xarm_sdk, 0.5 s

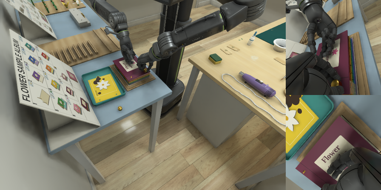R 450 164 886, 23 95 -22, -5 -21 -98, 18, tips 13 24 104, 20 55 105, 5 54 105, -8 34 56, -18 33 50. L 426 243 859, 0 0 -100, -33 94 0, 9, tips 15 -29 104, 19 -49 105, 5 -51 105, -8 -34 51, -18 -33 46. Base. Camera 845 656 1368, -45 -46 -77, -72 69 1
right.set_servo_cartesian([449.6, 164.2, 885.6, -102.5, -0.1, -13.7])
right.set_gripper_position(187)
right.move_thumb(12.7, 24.3, 104.4)
right.move_index(19.6, 54.8, 105.4)
right.move_middle(5.3, 54.4, 105.5)
right.move_ring(-8.4, 34.0, 55.8)
right.move_little(-17.6, 33.2, 49.7)
left.set_servo_cartesian([425.9, 243.1, 858.7, 179.8, 0.1, -160.8])
left.set_gripper_position(95)
left.move_thumb(14.6, -28.6, 104.3)
left.move_index(19.3, -49.2, 105.1)
left.move_middle(5.2, -51.2, 104.6)
left.move_ring(-8.0, -34.0, 51.4)
left.move_little(-17.6, -32.8, 46.5)
base.move(0.0, 0.0, 0.0)

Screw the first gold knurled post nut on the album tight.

right.set_servo_cartesian([450.2, 163.8, 881.5, -102.1, -0.2, -13.8])
right.set_gripper_position(231)
right.move_thumb(12.8, 24.6, 104.4)
right.move_middle(5.3, 62.2, 106.2)
right.move_little(-17.9, 33.2, 49.5)
left.set_servo_cartesian([426.1, 242.9, 856.7, 180.3, 0.0, -191.7])
left.set_gripper_position(0)
left.move_thumb(13.4, -49.9, 95.2)
left.move_index(17.7, -38.9, 101.9)
left.move_middle(5.2, -41.6, 100.9)
left.move_ring(-7.9, -34.9, 47.6)
left.move_little(-17.6, -33.8, 43.9)
base.move(0.1, 0.0, 0.0)
